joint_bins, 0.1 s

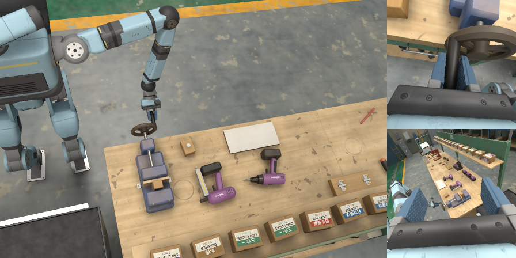R joints 86 21 -19 123 -101 77 38, 382 -93 849, 38 92 -7, 92 -39 -11, 94. L joints 46 104 -123 118 -78 -39 -25, 220 604 102, 79 -1 -62, 0 -100 1, 22. Torso joints 477. Camera 1060 315 1891, -37 24 -90, 25 95 16

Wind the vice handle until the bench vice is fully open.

128 128 128 128 128 128 128 255 126 117 124 121 131 120 129 1 128
